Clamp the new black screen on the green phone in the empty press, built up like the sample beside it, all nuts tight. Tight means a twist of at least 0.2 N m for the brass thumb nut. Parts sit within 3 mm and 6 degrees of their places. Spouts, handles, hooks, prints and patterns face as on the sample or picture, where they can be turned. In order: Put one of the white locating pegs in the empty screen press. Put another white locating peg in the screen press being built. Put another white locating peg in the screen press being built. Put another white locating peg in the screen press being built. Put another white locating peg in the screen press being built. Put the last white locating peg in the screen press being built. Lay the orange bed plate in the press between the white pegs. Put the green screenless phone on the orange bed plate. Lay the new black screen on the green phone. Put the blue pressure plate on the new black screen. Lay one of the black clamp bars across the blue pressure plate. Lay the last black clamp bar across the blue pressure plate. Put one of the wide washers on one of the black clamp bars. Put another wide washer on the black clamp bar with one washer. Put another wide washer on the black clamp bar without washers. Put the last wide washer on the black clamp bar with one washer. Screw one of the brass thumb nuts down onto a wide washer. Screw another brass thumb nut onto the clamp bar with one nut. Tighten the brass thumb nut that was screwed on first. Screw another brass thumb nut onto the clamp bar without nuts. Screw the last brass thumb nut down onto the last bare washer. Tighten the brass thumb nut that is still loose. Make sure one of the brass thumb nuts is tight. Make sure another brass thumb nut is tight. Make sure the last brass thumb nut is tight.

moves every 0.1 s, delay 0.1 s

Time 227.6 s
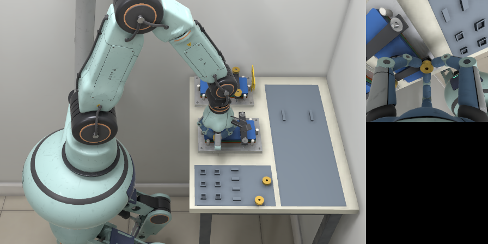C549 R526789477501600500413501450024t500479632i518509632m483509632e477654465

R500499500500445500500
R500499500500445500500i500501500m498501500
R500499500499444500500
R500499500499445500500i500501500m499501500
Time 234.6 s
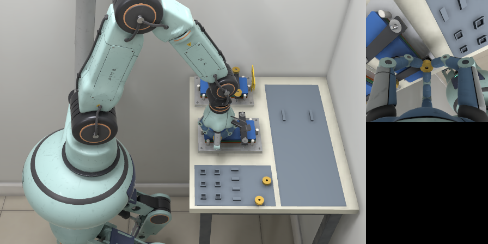C549 R526788477500600500410500457020t500482632i516509632m485508632e477654465

Rt500505497
R500498500
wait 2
Rt500504498i495497497m505496496
Rt500501499i498499499m502499499
R500499500500499500500t500499500i501501500m499500500
R500499500500495500500t500497500i503502500m497501500
R500499500500476500500t500496500m497502500
R500500500500456500500
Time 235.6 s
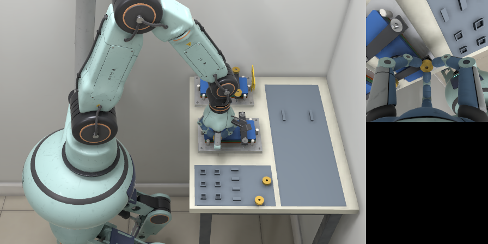C549 R526788477500600500411500455023t500480633i517510633m483509633e477654465

R500500500500446500500t500499500i501501500
R500500500500444500500
R500500500500444500500
R500501500500444500500
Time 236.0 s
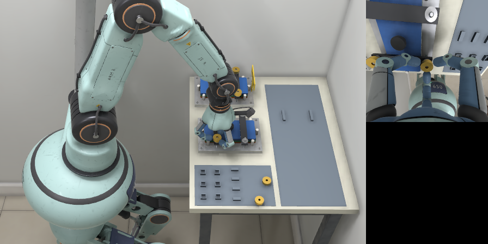C549 R526788477500600500466500406029t500477633i519511633m481511633e477654465

R500501500500444500500
R500500500500444500500
R500500500500444500500
R500500500500445500500
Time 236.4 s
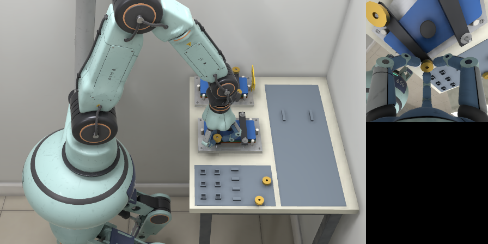C549 R526788477500600500538500408029t500477633i519511633m481511633e477654465

R500500500500444500500
R500500500500444500500
R500500500500445500500
R500500500500444500500
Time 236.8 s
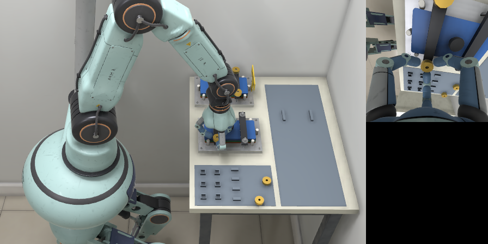C549 R526788477500600500597500476029t500477633i519512633m481511633e477654465

R500500500500444500500
R500500500499444500500
R500500500499444500500
R500500500500445500500
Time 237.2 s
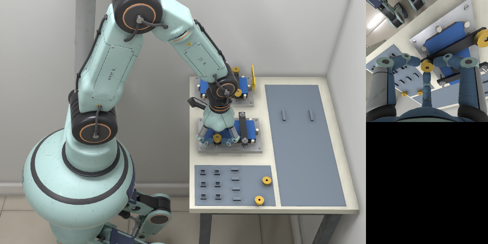C549 R526788477500600500588500548029t500477633i519512633m481511633e477654465

R500500500500444500500
R500500500500444500500
R500500500500445500500
R500500500500445500500
